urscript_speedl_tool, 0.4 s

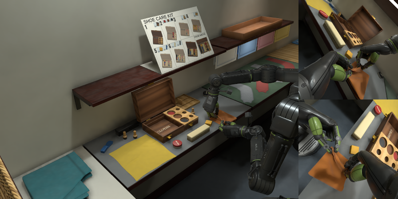R 343 884 1374, 38 87 33, -66 50 -56, 1, tips 16 39 124, 24 56 126, 5 54 124, -10 41 60, -22 40 54. L 378 890 1291, -5 22 98, 97 -21 10, 0, tips 14 -41 123, 24 -56 126, 6 -58 125, -10 -42 59, -22 -40 54. Base. Camera 913, -3 48 88, 100 6 0

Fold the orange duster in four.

speedl(in_tool([0.006, 0.010, -0.007, 0.00, 0.00, 0.00]), a=5) # right
rq_move(172) # right
set_thumb([-0.001, -0.021, 0.002]) # right
set_index([0.001, 0.016, -0.003]) # right
set_middle([0.000, 0.017, 0.000]) # right
set_ring([0.000, 0.001, 0.007]) # right
set_little([0.002, -0.002, 0.009]) # right
speedl(in_tool([0.001, -0.003, -0.003, 0.00, 0.00, 0.00]), a=5) # left
rq_move(175) # left
set_thumb([-0.001, 0.018, 0.001]) # left
set_index([-0.003, -0.014, -0.003]) # left
set_middle([0.000, -0.013, 0.000]) # left
set_ring([0.000, 0.002, 0.010]) # left
set_little([-0.001, 0.001, 0.007]) # left
set_base([0.000, 0.000, 0.000])
